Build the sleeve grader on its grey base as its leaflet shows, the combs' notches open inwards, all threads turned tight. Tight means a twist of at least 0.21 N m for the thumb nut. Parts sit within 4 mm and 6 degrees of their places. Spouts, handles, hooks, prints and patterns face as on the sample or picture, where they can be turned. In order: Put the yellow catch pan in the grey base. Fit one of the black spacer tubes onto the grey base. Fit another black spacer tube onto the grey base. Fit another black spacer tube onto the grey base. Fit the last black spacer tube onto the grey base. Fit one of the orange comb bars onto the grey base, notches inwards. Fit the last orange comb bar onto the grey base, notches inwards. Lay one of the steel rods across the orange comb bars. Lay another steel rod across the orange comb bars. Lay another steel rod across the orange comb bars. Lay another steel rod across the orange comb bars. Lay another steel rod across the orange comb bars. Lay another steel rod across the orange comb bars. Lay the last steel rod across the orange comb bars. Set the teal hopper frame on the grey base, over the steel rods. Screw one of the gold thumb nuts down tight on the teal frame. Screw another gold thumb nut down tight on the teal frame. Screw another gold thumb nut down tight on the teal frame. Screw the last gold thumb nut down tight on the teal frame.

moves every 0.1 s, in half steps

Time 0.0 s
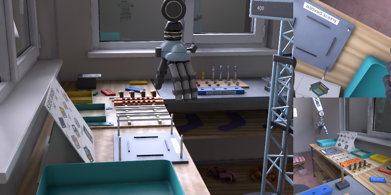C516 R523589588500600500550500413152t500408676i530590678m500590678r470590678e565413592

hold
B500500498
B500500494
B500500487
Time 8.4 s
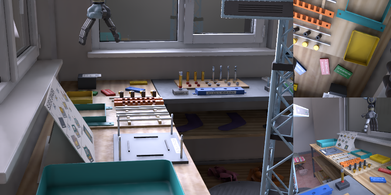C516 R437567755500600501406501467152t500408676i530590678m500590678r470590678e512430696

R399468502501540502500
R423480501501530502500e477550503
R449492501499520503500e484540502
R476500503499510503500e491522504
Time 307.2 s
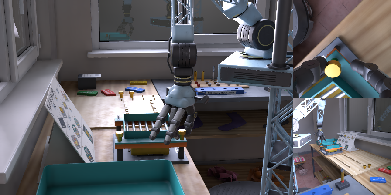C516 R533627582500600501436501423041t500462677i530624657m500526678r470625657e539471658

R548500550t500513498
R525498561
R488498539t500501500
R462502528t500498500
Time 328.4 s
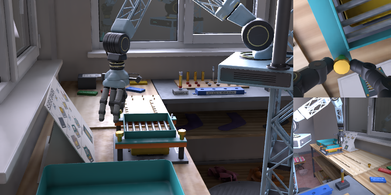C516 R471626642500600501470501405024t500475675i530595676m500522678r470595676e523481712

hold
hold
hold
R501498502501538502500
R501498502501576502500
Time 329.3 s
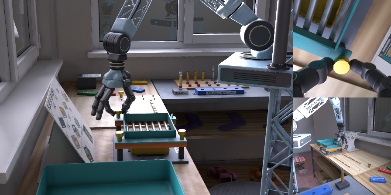C516 R471626642500600500411500455024t500475675i530595676m500522678r470595676e527475702

R500498500500588500500
R500498500501548502500
R500498500501516502500
hold
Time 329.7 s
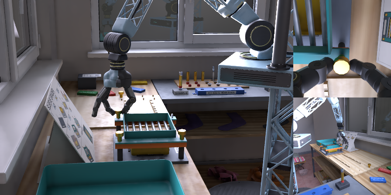C516 R471626642499600500400499494024t500474675i530595676m500521678r470595676e529472695

hold
R500500500t500510497m500486495
R503500501500492500500t500504499m500495498
R503500501499456498500t500499500m500501500
R500500500499420498500
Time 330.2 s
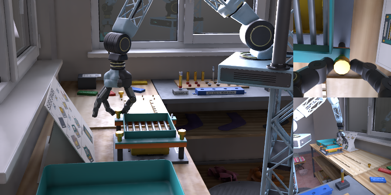C516 R471626642499600500401500483026t500474675i530595676m500523678r470595676e529472697

R500500500500398500500t500499500e478526552
R500500500500396500500t500499500m500500499
R514500503500420500500t500497500i500502499m500502500r500502499
R536500505500460500500
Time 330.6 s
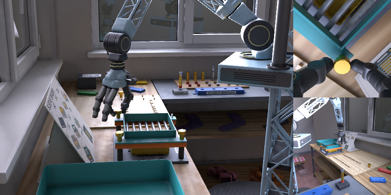C516 R472626642500600500433500426030t500472675i530595676m500526678r470595676e525476707

R534500510t500499500
R505500522t500501500
R478502535m500492498
R470502542m500488497
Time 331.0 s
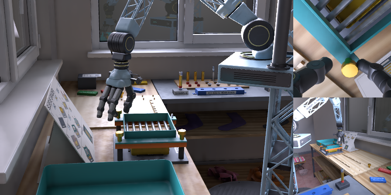C516 R474626644499600500438499422041t500471675i530596675m500536680r470596675e527475709

R464502517m500484496
R447502470m500482496
R460502443m500486496e472534468
R499500455t500499500i500512494m500500501r500512494
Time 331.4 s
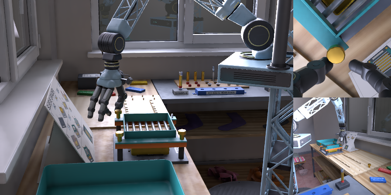C516 R465626642500600501437500422027t500470676i530597675m500520676r470596675e523480707

R534498473i500513493m500506502r500515492
R547502466t500504499i500512493r500513492
R547502479t500508499i500507496
R548502517t500511498
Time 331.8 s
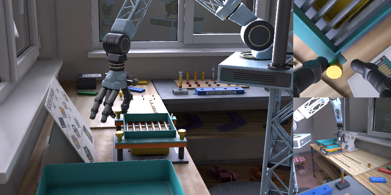C516 R472626637499600501437500422037t500466677i530610668m500526678r470611667e524478704

R530500548t500510498m500501500
R498498548t500503499i500506496m500501500r500506496
R475500538t500499500i500507494r500508495
R468502543m500492499
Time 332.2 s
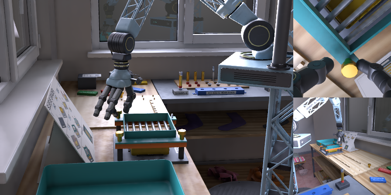C516 R474626644499600500437499422039t500473675i530616664m500536679r470617663e527475708

R463502519m500488498e484522515
R445502471i500502499m500485497e469540487
R457502442r500500499
R500500452t500499501i500503498m500499500r500502498
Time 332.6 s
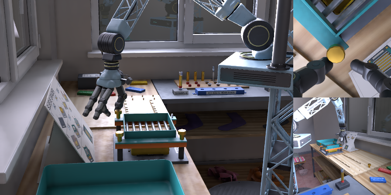C516 R465626643500600500437500423029t500472675i530620661m500525677r470620662e522481708

R536498472i500503498m500503501r500503497
R548500465
R547502479t500507499i500501499
R548502517t500510498r500501499
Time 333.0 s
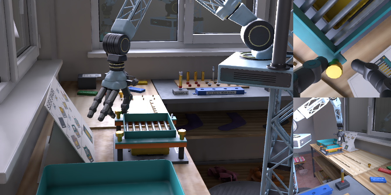C516 R472626637499600501437500422038t500465677i530623659m500526678r470622659e524478704

R530500548t500510498
R499498550t500503499i500501499r500501499
R475500538t500499500r500502499
R468502543i500501499m500492498e492514533
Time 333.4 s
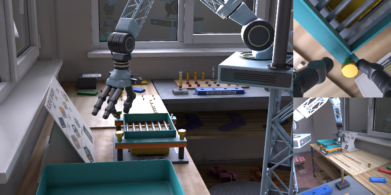C516 R474626644499600500437499422041t500473676i530623658m500536680r470623658e527475708

R462502518m500488498
R445502471m500486497
R459502441
R500502452502500499500i500501499m500499500
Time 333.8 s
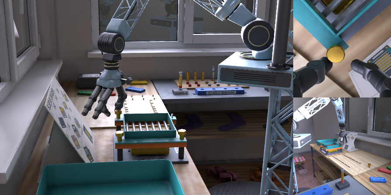C516 R465627642500600500437500423031t500470676i530624658m500524677r470624657e522481707

R534498473m500502501
R548500465t500504499m500503501
R548502480t500508499
R548502517t500511498
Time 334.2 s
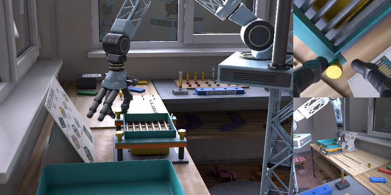C516 R472627637500600501437501422038t500465677i530624657m500526678r470624657e524478703

R528500549t500510498
R498498548t500502499e504496537
R475500538t500499500
R470502542m500492498
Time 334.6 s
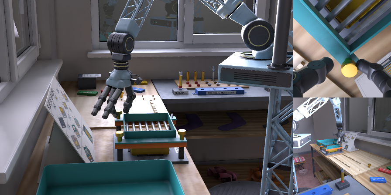C516 R474626643499600500437500422039t500473675i530624657m500535680r470624657e526476709

R463502519m500488498
R445502471m500486497
R458502444
R500502452m500499500r500500499
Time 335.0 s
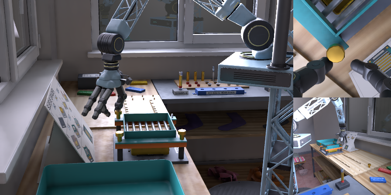C516 R464627642500600501437501423030t500471676i530624657m500524677r470624657e522481707

R536498472m500502501
R548500465m500503501r500501499
R547500479t500507499
R548500517t500510498e521476515
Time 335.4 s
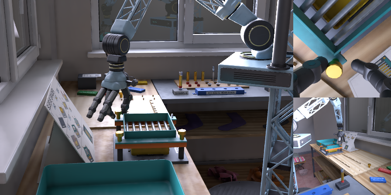C516 R472627637500600501437501422038t500465677i530624657m500526678r470625656e524478703

R530500548t500510498
R498500548t500503499
R475502538t500499500
R470502542m500492498
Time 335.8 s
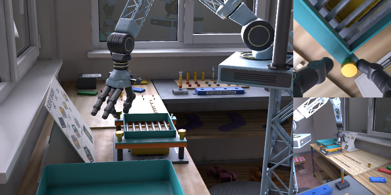C516 R473627644499600500437500422040t500473675i530624657m500535680r470625657e526476708

R463502519m500489498
R445500471m500486497
R460502443
R501500454m500499500
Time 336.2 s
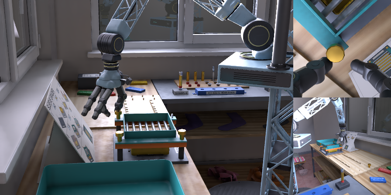C516 R464627642500600501437501423031t500470676i530624657m500524677r470625657e522481707

R536498472m500503501
R548500465t500504500e508486482
R539502473t500507499
R528502504t500511498
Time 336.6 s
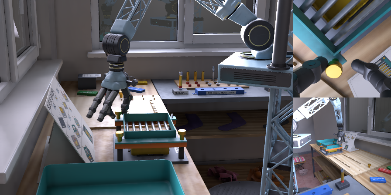C516 R471627638500600501437501423040t500463677i530624657m500526678r470625657e524479704

R516500524t500511498
R506498521
Rt500501500
Rt500498500
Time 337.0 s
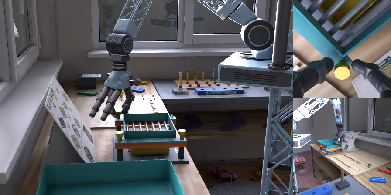C516 R473627640500600501437500423030t500474675i530624657m500527678r470625657e525477705

hold
R503500503t500497500
R515500511
R523500521
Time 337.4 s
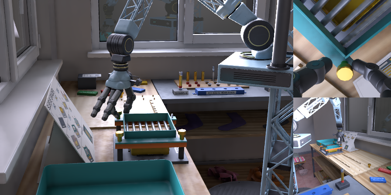C516 R475627641500600501437500423035t500471676i530624657m500529678r470625657e525476706

R507498527
R483500533m500496499
R468502539500502500500m500491498
R467502535m500487497
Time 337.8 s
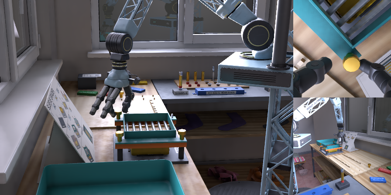C516 R472627647499600500437499423044t500470676i530624657m500537680r470625657e526476709

R456502492m500484497
R447502450m500484497e469540476
R477502443m500495499
R519500466m500502501
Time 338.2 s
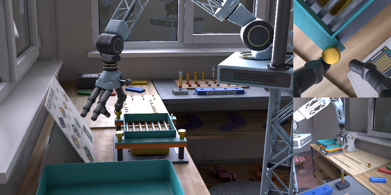C516 R465627641500600501436501423032t500467676i530624657m500522677r470625657e522481707

R544498471498500501500t500503500m500505501
R546500470t500506499
R547502498t500509499
R542500535t500510498
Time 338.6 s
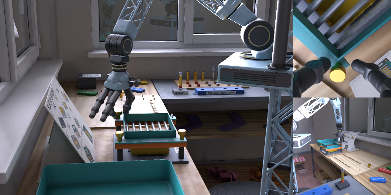C516 R473627638500600500436500423035t500468676i530624657m500526678r470625657e525477704

R514498550t500505499
R485500543t500501500
R469502541t500499500m500494499
R467502535m500489498
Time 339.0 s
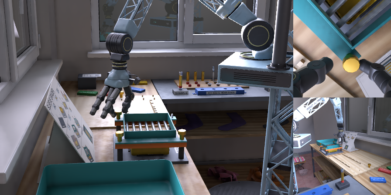C516 R472627647499600500437499423042t500472675i530624657m500538680r470625657e526476709

R453502495m500485498
R446502453t500499500m500485497e468540474
R477502443m500495499e479524470
R520500464m500502500e499498477
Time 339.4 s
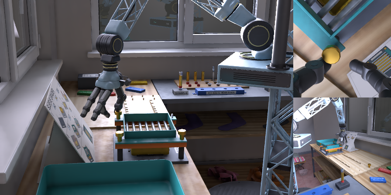C516 R464627642500600501436501423031t500469676i530624657m500523677r470625657e522481707

R546498469t500502500m500504501e511484478
R547500468
R547502498t500508499
R542500535t500510498
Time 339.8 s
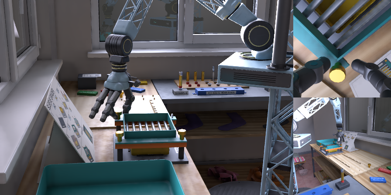C516 R474627639500600501436500423034t500469676i530624657m500526678r470625657e525478704

R515498552t500505499
R485500543t500501500
R469504541t500499500
R465502536m500489498
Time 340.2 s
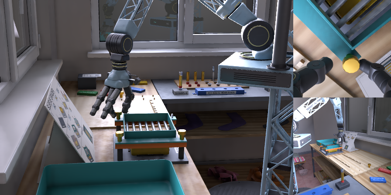C516 R472627646499600500437499423043t500472676i530624657m500538680r470625657e526476709

R453500495m500486497
R446500453m500485497e469538476
R477502443m500496499
R520502464m500501500
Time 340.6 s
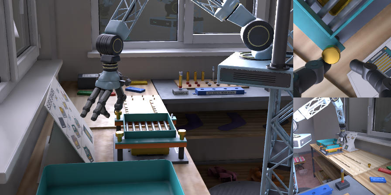C516 R465627641500600501436501423032t500468676i530624657m500523677r470625657e522482707

R544498469m500503501
R552500468m500503501
R552500494t500507499
R543500532t500510498
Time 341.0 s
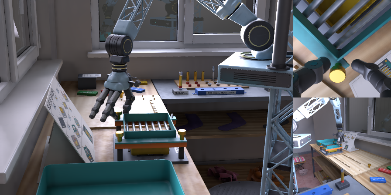C516 R473627638500600500437500423036t500468676i530624657m500526678r470625657e525478704

R514498550t500505499
R485500543t500501500
R469502541
R464502538m500490498e490516528
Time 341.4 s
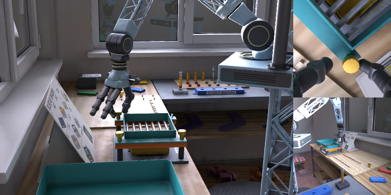C516 R472627646500600500437500423043t500472676i530624657m500538680r470625657e526476709

R454500497t500499500m500486497e477530503
R446500453m500486496e469538476
R478502440m500496499
R519500462m500501500
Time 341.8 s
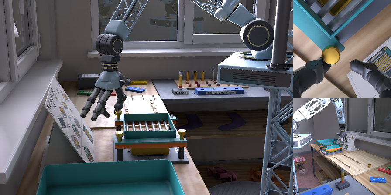C516 R464627641500600501436501423032t500468676i530624657m500524677r470625657e522482707

R544498471m500503501
R548500465t500503500m500503501
R528502489t500507499
R505500524498492501500t500510498
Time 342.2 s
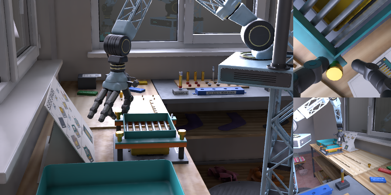C516 R472627637500600500437500423038t500465677i530624657m500527678r470625657e524479704

R495500535500458500500t500510498
R495500519500428500500
R499500503500440500500t500501500e488522535
Rt500499500
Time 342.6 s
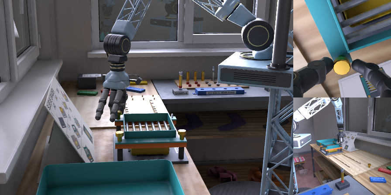C516 R471627642500600500469500405031t500473675i530624657m500527678r470625657e523481711

R500498500500496500500t500498500
R500500500
hold
hold
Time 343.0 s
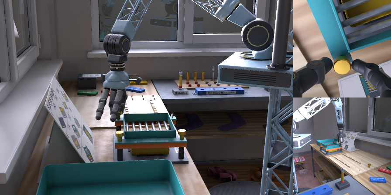C516 R471627642500600500470500405032t500471675i530624657m500527678r470625657e522481712

Rt500501500m500499500
Rt500504500m500495500
hold
Rt500504500m500495500
Rt500499500m500499499
Rt500507497i500497503m500487495r500497503
